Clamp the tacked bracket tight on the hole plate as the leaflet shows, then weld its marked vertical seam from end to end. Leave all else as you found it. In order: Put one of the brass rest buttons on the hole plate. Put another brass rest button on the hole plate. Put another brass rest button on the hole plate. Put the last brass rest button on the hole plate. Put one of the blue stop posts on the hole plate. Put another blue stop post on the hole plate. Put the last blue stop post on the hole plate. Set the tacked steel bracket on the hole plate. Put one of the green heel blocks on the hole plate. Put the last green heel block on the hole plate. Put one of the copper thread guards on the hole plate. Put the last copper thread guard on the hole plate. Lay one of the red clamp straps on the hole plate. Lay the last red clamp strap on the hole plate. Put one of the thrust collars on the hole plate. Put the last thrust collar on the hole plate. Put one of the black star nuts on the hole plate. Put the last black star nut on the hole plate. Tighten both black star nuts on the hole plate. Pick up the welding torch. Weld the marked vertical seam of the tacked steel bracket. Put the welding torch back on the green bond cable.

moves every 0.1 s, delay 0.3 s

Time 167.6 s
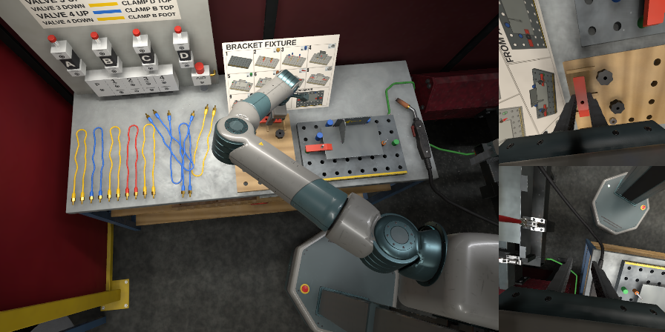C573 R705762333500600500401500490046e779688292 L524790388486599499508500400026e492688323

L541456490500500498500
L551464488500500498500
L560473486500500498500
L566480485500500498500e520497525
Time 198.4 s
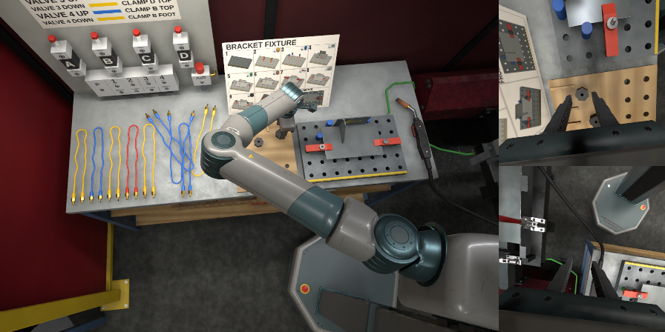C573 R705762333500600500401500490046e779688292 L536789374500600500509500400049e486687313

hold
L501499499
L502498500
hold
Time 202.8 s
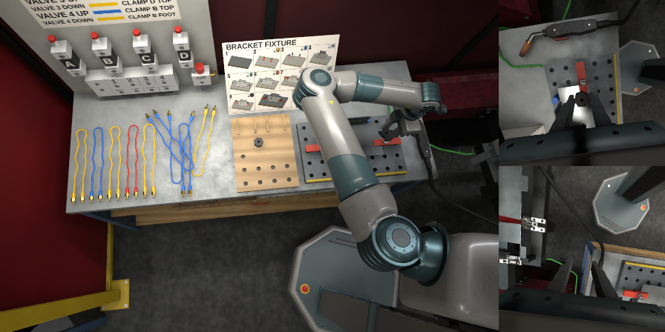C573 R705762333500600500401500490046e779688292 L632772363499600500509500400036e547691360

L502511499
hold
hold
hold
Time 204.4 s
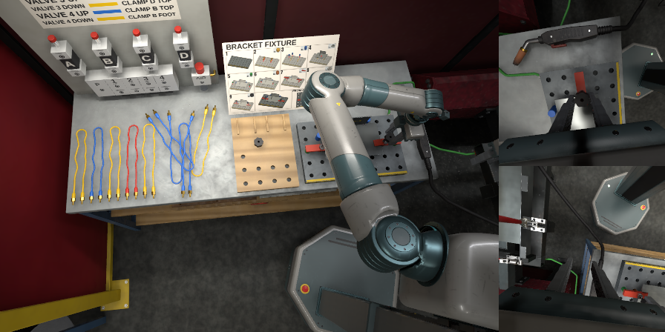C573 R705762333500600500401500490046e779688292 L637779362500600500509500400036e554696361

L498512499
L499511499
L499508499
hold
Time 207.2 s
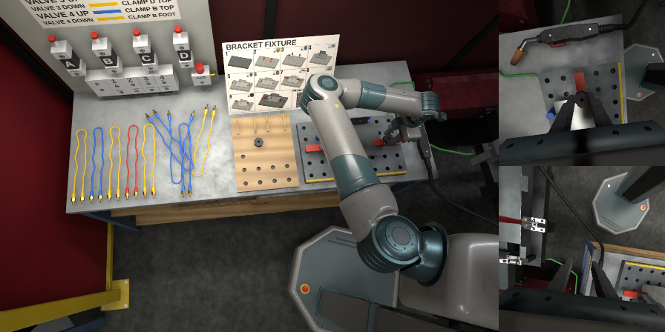C573 R705762333500600500401500490046e779688292 L637783362501600500509500400036e553699360

L500500500500500500514
L500500500500500500510
hold
hold
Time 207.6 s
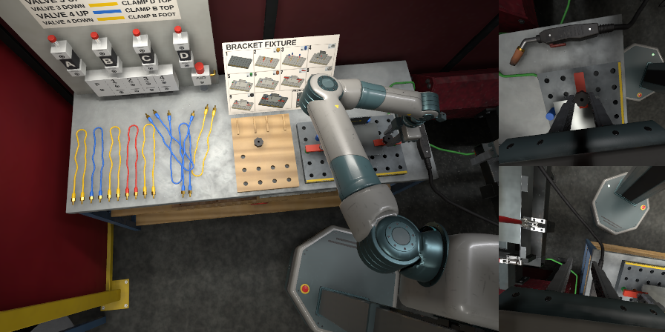C573 R705762333500600500401500490046e779688292 L637783362501600500509500400036e553699360

L499497498
L499488498e500490502
L497478499501498500500
L490472500501495500500
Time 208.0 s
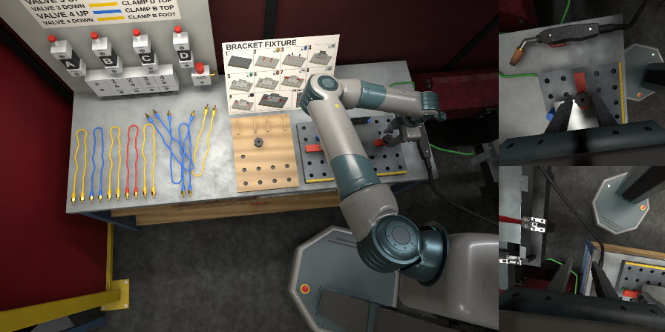C573 R705762333500600500401500490046e779688292 L637783362501600500509500400046e553699360

L480472500500492500500
L462477500500488500500
L446482500500484500500
L434489500500481500500
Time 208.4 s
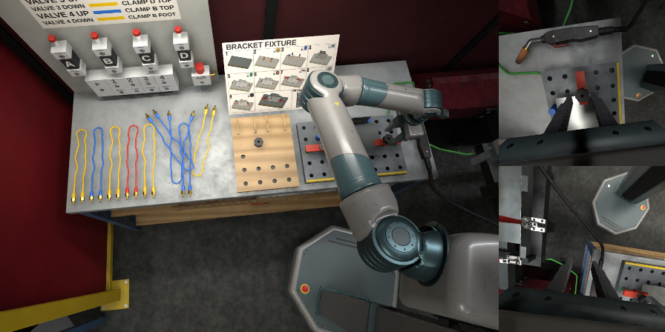C573 R705762333500600500401500490046e779688292 L635776362501600501513501401046e551694360

L428493500499480500500
L426497500499479500500
L425499500499479500500e435493463
L425499499500479500500e439492460
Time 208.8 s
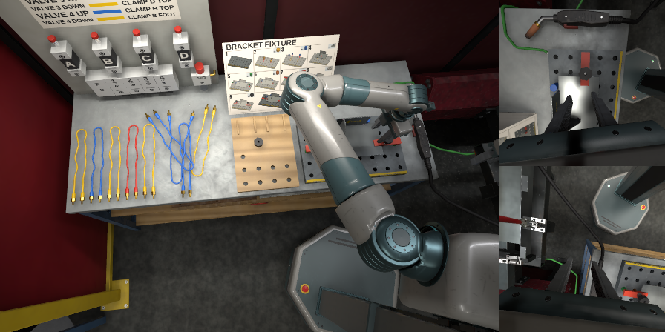C573 R705762333500600500401500490046e779688292 L620772363501600501528501404046e538691357

L425499499500479501503e442490458
L425499500500480501500
L425499500500479501500
L425499500500479500500
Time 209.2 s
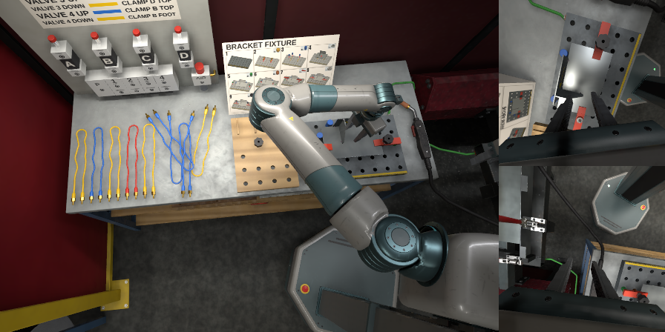C573 R705762333500600500401500490046e779688292 L597771363502600501549500413046e517690345

L425499500500479500500
L425500500499479501500
L425500499499480501500
L426499500500479501500
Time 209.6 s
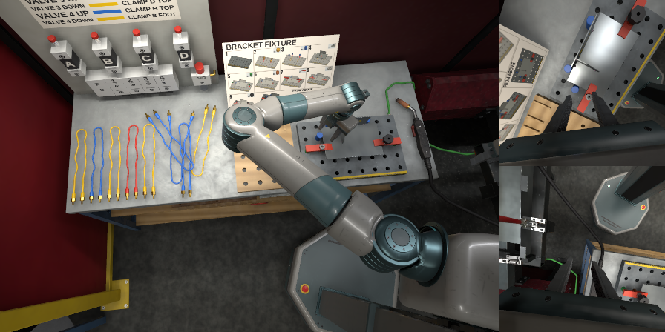C573 R705762333500600500401500490046e779688292 L573771364501600501568500426049e499687330

L426499500500479501500
L426500500500479501500
L427502500500480500500
L431507500500481500500
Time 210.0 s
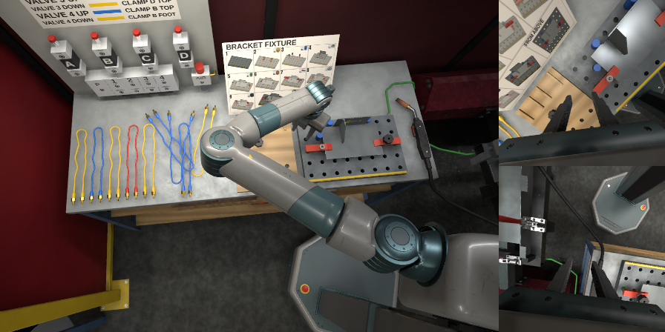C573 R705762333500600500401500490046e779688292 L550772364501600501582500443049e486684314

L439514499500482501500
L451524499500483501500
L463531499500485501500
L476534499501487501500
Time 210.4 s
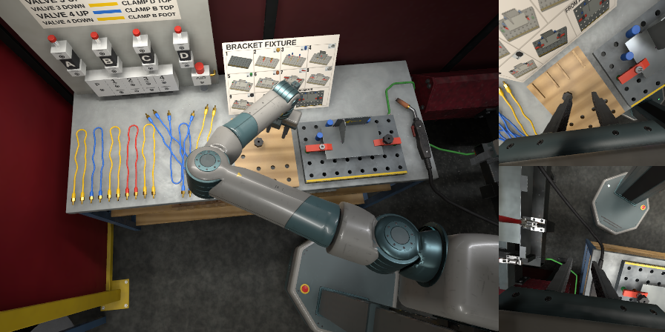C573 R705762333500600500401500490046e779688292 L525774365501600500594499465049e478681298

L487533499501490501500
L494526499
L498519499
hold
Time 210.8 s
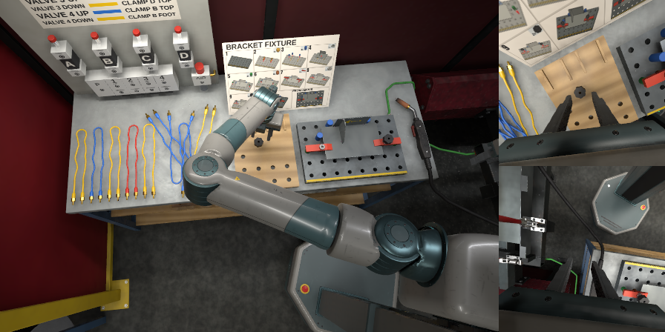C573 R705762333500600500401500490046e779688292 L515783365501600500598499478049e477682296

L501505499500499500500
L501501499
hold
hold
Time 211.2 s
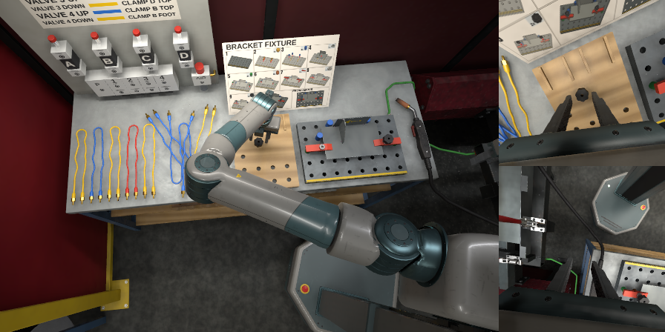C573 R705762333500600500401500490046e779688292 L514789365500600500598500482049e478683298

hold
hold
L501498499
L502498499
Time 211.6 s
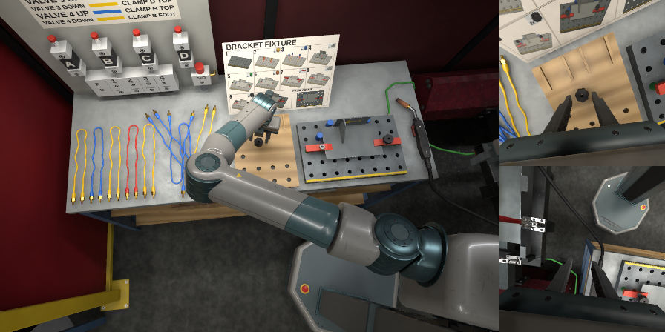C573 R705762333500600500401500490046e779688292 L514789365500600500598500483049e478684298

hold
hold
hold
hold
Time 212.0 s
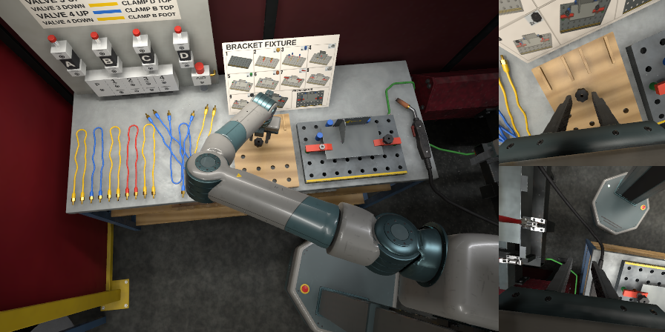C573 R705762333500600500401500490046e779688292 L515789365500600500599500483049e478684298

R495494501500498500500 L500507499
R488488504500496500500 L500516498
R472485511500493500500 L500522498
R457486517500490500500 L500521499500500500460e505505512
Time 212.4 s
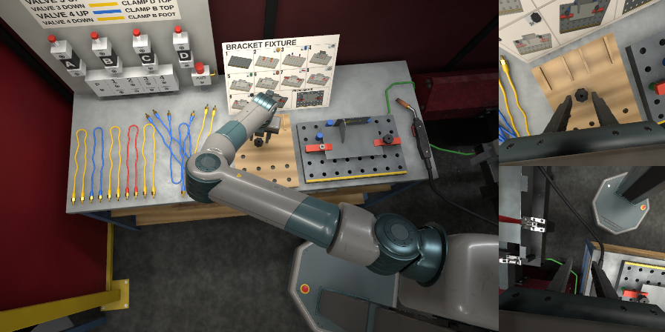C573 R705762333500600500401500490046e779688292 L515790365500600500598500483049e478684298

R445489522500488500500 L500515499500500500460
R438492525500486500500 L500506499500499500466
R433496527500485500500 L500496499500495500500
R431498528500485500500 L502483498500490500500
